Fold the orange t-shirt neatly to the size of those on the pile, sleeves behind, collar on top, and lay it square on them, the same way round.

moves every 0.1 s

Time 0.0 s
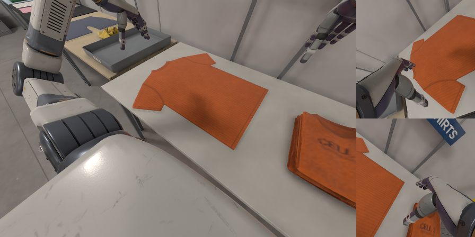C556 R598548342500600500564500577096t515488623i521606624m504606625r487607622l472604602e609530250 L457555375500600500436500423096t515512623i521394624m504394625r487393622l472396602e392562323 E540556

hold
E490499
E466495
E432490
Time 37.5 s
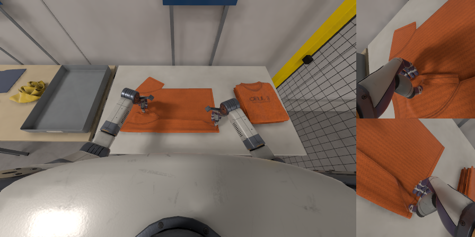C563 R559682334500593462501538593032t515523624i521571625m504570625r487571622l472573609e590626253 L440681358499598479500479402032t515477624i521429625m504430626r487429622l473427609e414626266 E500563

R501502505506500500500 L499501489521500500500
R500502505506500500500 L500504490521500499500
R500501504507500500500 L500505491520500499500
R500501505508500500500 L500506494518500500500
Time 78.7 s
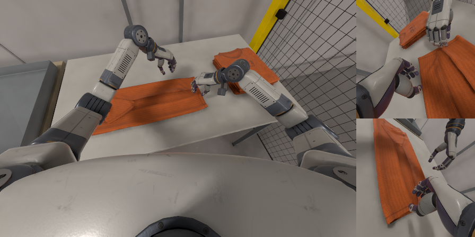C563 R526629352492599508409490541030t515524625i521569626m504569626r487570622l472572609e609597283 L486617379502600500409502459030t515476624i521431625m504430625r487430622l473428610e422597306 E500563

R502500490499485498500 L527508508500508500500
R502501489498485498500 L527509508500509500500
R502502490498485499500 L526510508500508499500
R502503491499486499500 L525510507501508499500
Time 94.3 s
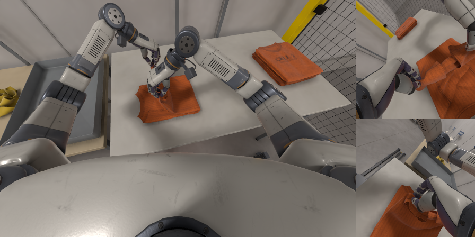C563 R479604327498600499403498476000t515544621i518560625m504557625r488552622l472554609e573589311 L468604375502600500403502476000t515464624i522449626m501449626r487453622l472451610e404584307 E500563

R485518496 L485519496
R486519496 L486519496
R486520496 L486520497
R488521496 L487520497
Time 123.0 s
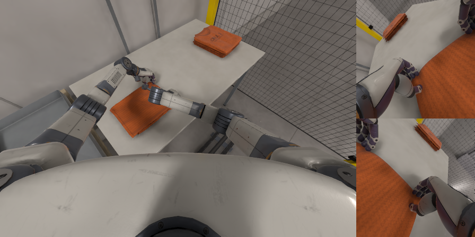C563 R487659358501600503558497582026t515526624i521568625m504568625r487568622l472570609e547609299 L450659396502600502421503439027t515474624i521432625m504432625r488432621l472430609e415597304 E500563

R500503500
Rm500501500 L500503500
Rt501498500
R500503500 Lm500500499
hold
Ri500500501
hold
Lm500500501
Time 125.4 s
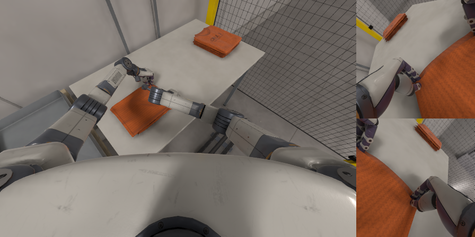C563 R487659358501600503558497582000t515537625i522550626m504551625r487547622l472549609e547609299 L450659397502600502421503439002t514466624i521450625m504448625r487453622l472451610e416597305 E500563

Rt505539480i497480490m501490494 Lt505464484i498518492m501511495
Rt505538481
Lt504467484i495519491m501510495
Lt504468484i496521490m500511495
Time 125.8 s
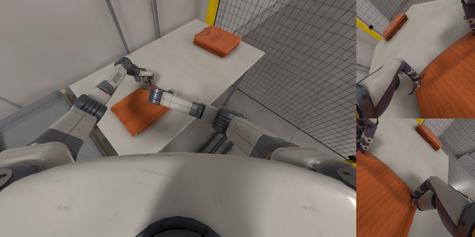C563 R487659358501600503558497582000t515539625i521551626m505551625r487547622l472549609e547609299 L450659397502600502421503439000t515462623i522449626m506449625r487453621l472451610e416597305 E500563

hold
R501505501 Lm500512494
Lt504468484i496522489
L499505500t504467484m500512494
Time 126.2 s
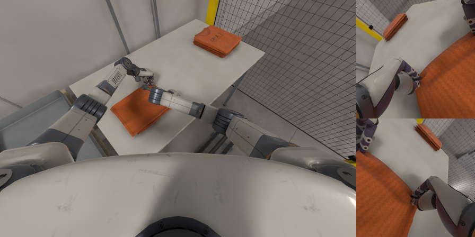C563 R487659358501600503558497582000t515539625i521551626m505551625r487547622l472549609e547609300 L450659397502600503421503439000t516462623i522449626m508450626r487453621l472451610e416597305 E500563

R501504500
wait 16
R500502501 L499502500
R500500501e501496504 L499500500500500499500
R500497500500501499500e502493507 L499498500
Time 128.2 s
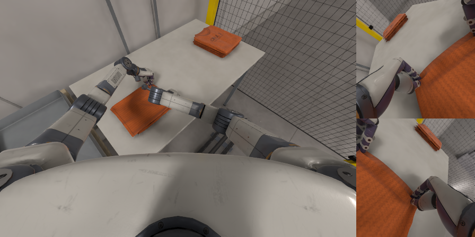C563 R487659358501600503558497582000t515539625i521551626m505551625r487547622l472549609e547608300 L451659396502600502421503439000t516462624i522449626m508450626r487453621l472451610e415597304 E500563

R501495500e503493507 L498495499500500499500
R500493500501500499500e502495505 L498492499
R500491500e501496503 L499491500501500499500
R500489499501500499500e501496503 L500490500
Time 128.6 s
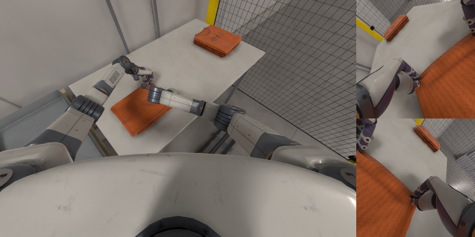C563 R487656358503600504558495582000t515540625i521551626m505551625r487547622l472549609e548606302 L450656396503600503421505439000t516462624i522449626m508450626r487453621l472451610e413597303 E500563

R500489499501500499500 L499489500501500498500
R500490500501500499500 L499489499
R500489500501500499500 L499489499501500498500
R500488500502501499500 L500489499
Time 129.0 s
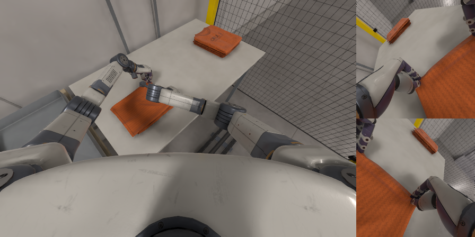C563 R487652357504600505558494581000t515540625i521551626m505551625r487547622l472549609e548605303 L450651396506600504421507439000t516462624i522449626m508450626r487453621l472451610e411597302 E500563

R500488500 L499488500501501499500
R499489500501500499500 L499488500501501499500
R499489499501500499500 L499489500501500498500
R499490499501500498500 L500490499
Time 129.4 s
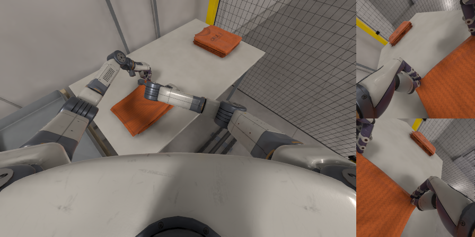C563 R487647357505600507558491581000t515540625i521551626m505551625r487547622l472549609e548603304 L450647396507600506421509440000t516462624i522449626m508450626r487453621l472451610e409596301 E500563

R500490499 L500491499
R500491500501500499500 L499491500501500499500
R500492500 L499492500
R500493500 L499494500
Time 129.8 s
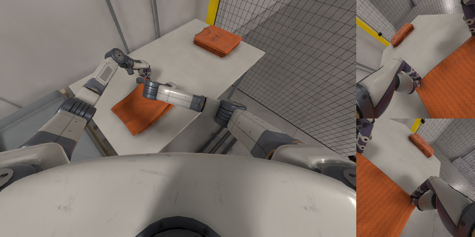C563 R487643357507599508558489581000t515540625i521551626m505551625r487547622l472549609e548602304 L449643395509599507421511440000t516461624i522449626m508450626r487453621l472451610e407596301 E500563

R499494500501500499500 L500495500500500499500
L500496500
R500499500
hold
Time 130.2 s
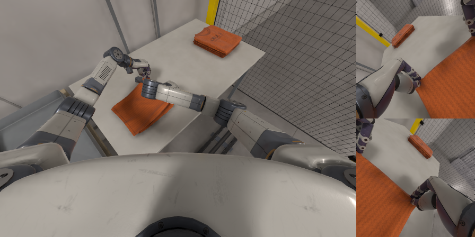C563 R487641357508599509558488581000t515540625i521551626m505551625r487547622l472549609e547602305 L449641395510599507421512440000t516461624i522449626m508450626r487453621l472451610e406596301 E500563

hold
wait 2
R500497500e501495501 L500497500e500496500
R500491500e501489501 L500491500e500490500
R500484500e501483501 L500483500e500483500
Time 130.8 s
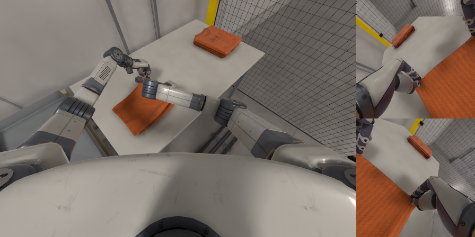C564 R487641357507599509558488581000t515540625i521551626m505551625r487547622l472549609e547602305 L449642395510599507421512440000t516461624i522449626m508450626r487453621l472451610e406596300 E500563

R500478499e501479500 L500478500e499478500
R500473499e501476501 L500473500e499476501
R500471500e501476501 L500471500e499476501
R500475500e500477501 L500474500e499477500
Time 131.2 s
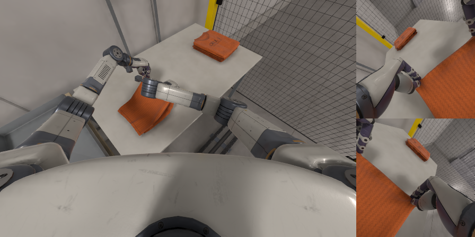C563 R487640357508599509558488581000t515540625i521551626m505551625r487547622l472549609e548602306 L449640395510599507421512440000t516461624i522449626m508450626r487453621l472451610e406596301 E500563

R500478500e500478500 L500478500e500478500
R500478500e500478500 L500478500e500478500
R500479500e500479499 L500479500e500478500
R500480500e500479499 L500479500e500478500
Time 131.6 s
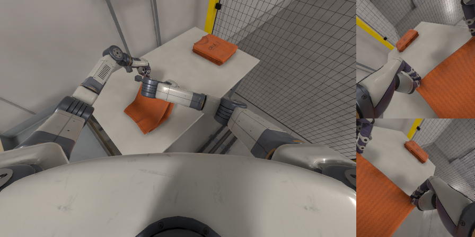C563 R487640357508599509558488581000t515540625i521551626m505551625r487547622l472549609e548602306 L449640395510599507421512440000t516461624i522449626m508450626r487453621l472451610e406596301 E500563

R500478500e500478500 L500478500e500478500
R500477500e500477500 L500478500e500478500
R500477500e501477500 L500478500e500478500
R500479500e500478500 L500479500e500478500
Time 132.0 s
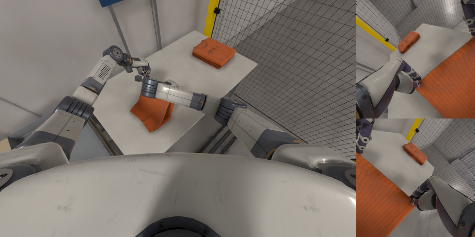C563 R487640357507599509558488581000t515540625i521551626m505551625r487547622l472549609e548602306 L449640395510599507421512440000t516461624i522449626m508450626r487453621l472451610e406596301 E500563

R500479500e500479500 L500479500e500479500
R500480500e500480500 L500479500e500479500
R500482500e500480499 L500481500e501480500
R500488500e500483498 L500487500e502483500
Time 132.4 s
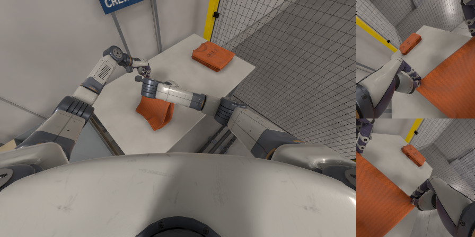C563 R487641357507599509558488581000t515540625i521551626m505551625r487547622l472549609e548602305 L449640395510599507421512440000t516461624i522449626m508450626r487453621l472451610e406596301 E500563

R500494499
hold
hold
R500499501
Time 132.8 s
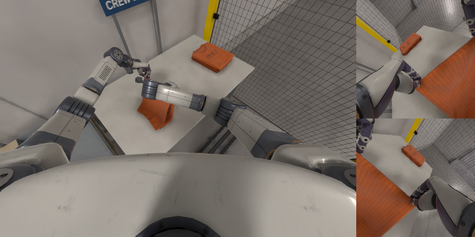C564 R487642357507599509558488581000t515540625i521551626m505551625r487547622l472549609e547602305 L449642395510599507421512440000t516461624i522449626m508450626r487453621l472451610e406596301 E500563

hold
hold
hold
hold
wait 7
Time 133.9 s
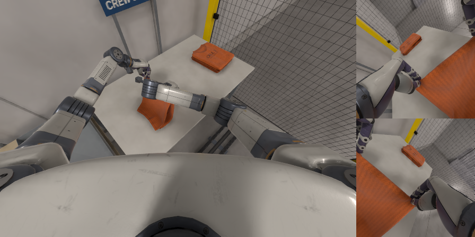C563 R487642357508599509558488581000t515540625i521551626m505551625r487547622l472549609e547602305 L449642395510599507421512440000t516461624i522449626m508450626r487453621l472451610e406595301 E500563

hold
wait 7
R500496500 L500496500501500499500
R500493499501500499500 L500493499
R499490499502500499500e500494504 L499490499502500498500
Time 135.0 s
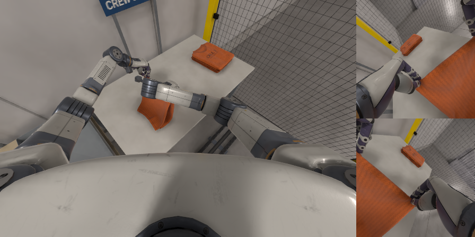C564 R487640357508599510558487580000t515540625i521551626m505551625r487547622l472549609e547601305 L449640395511599508421513440000t516461624i522449626m508450626r487453621l472451610e406596300 E500563

R499489499503500499500e500491506 L499489499502500498500
R499487500503500498500e501488508 L499487499502500497500
R500486499503500498500e500489508 L499487499502500497500
R499486499503500498500e499490507 L499486499502500497500
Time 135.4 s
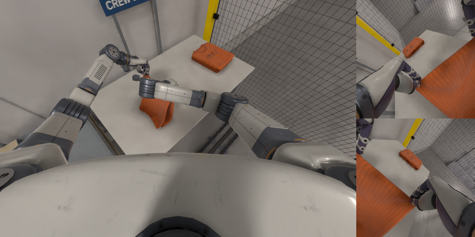C563 R487635357510598514558482580000t515540625i521551626m505551625r487547622l472549609e548597308 L449635395515598511422518440000t516461624i522449626m508450626r487453621l472451610e404595299 E500563

R499485499503500498500e499487508 L499485499502500497500
R499484499503500497500e499481511 L499484499502500497500
R499482499504500497500e500471516 L499483499503500496500
R499482499504500497500e500462519 L499482499503500496500
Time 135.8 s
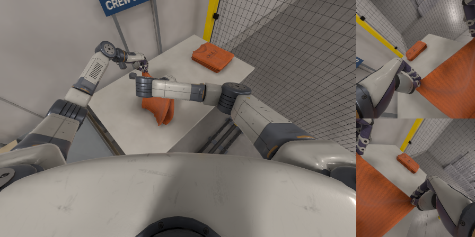C563 R486628357514597520557476579000t515540625i521551626m505551625r487547622l472549609e547590313 L449628395519597514423524441000t516461624i522449626m508450626r487453621l472451610e401595298 E500563

R499482499503500497500e498458518 L499482499503500496500
R499482499503500497500e496461514 L499482499503500496500
R499481498504500498500e495464511 L499482499503500496500
R499481498504500498500e495465509 L499481499503500496500
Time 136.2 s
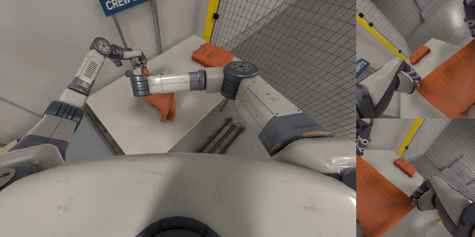C564 R486621356517595525556470577000t515540625i521551626m505551625r487547622l472549609e546574319 L449621395524595518424530442000t516461624i522449626m508450626r487453621l472451610e399595296 E500563

R500481499503500497500e493467507 L499481499503500496500
R500481499503500497500e493467506 L499481499503500496500
R499481499504500497500e493469504 L499482499503500496500
R499482499504500497500e491473502 L499483498503501497500
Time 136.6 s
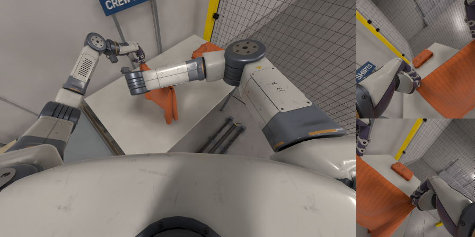C564 R486613356521593530554463576000t515540625i521551626m505551625r487547622l472549609e543561321 L449613394530593522426537444000t516461624i522449626m508450626r487453621l472451610e397594295 E500563

R499482499503500497500e492473501 L499482499503501497500
R499483498503500497500e492477500 L499483499503500497500
R499484498503500498500e493479500 L500484499502500496500
R499485499503500498500e494479499 L500485499502500496500e498498499
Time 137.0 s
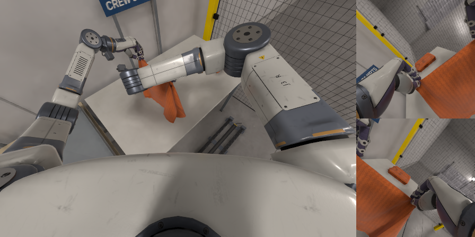C563 R486607356524591534553458574000t515540625i521551626m505551625r487547622l472549609e540552321 L449607394534591525428542445000t515461624i522449626m508450626r487453621l472451610e396594295 E500563

R500487499503500498500e494481499 L499488499502500497500e497501498
R499486499503500498500e494481498 L499487499503500497500
R499488499502500498500e495485498 L499488499
R499489499502500498500e495487498 L500489499502500498500
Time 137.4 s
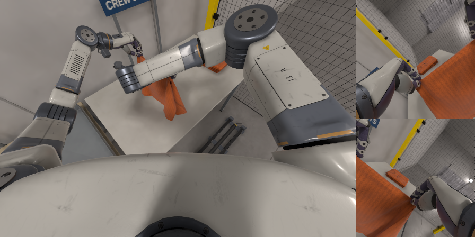C563 R486601356527589538551454572000t515540625i521551626m505551625r487547622l472549609e538544321 L448601394537589528429546447000t515461624i522449626m508450626r487453621l472451610e395593294 E500563

R500492499e496489498 L500491499
R500495500501500499500e498494499
R500498500 L500498500500500499500
hold
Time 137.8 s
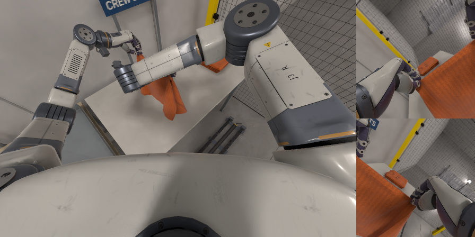C563 R486600356528588539551452572000t515540625i521551626m505551625r487547622l472549609e537541320 L448600394538588529430548447000t515461624i522449626m508450626r487453621l472451610e394593294 E500563

hold
hold
hold
hold
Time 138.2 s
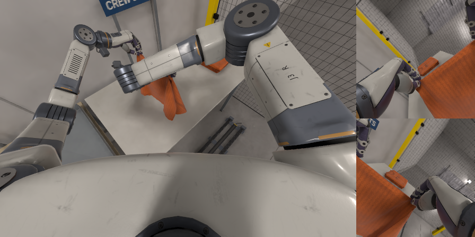C563 R486600356528588539551452572000t515540625i521551626m505551625r487547622l472549609e537541320 L448600394538588529430548447000t515461624i522449626m508450626r487453621l472451610e394593294 E500563

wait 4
R501500500
R503499501501499500500 L501499500501498500500
R506499503501497500500e509502502 L503499500501497500500
R509499504501496500500e514504503 L504499499500496500500
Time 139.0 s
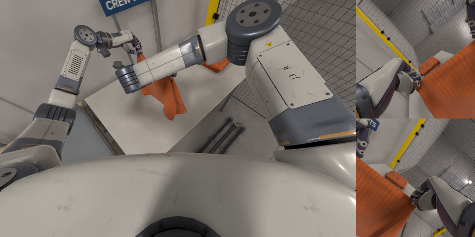C563 R487600356527588540550452572000t515540625i521551626m505551625r487547622l472549609e539541320 L449600394538587530431548446000t515461624i522449626m508450626r487453621l472451610e394594293 E500563

R511499505500496500500e516503503 L505499499500496500500
R511498506500496500500e518503503 L506498500501495500500
R511498506501495500500e520504503 L505498499501495499500
R512499506501494500500e520500502 L505499499500495499500
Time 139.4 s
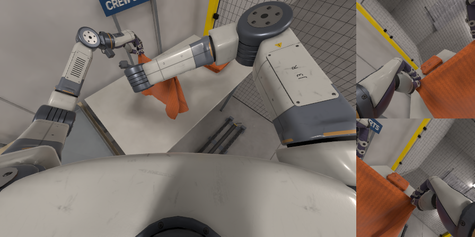C564 R491599359525587542545451575000t515540625i521551626m505551625r487547622l472549609e546543322 L451599394536587533435549442000t515461624i522449626m508450626r487453621l472451610e393595292 E500563

R512499507501494500500 L505500499500494500500
R513498507500494499500 L507499499500494500500
R514497508500494499500 L507498498501494500500
R515498508501494500500 L507498498501494499500
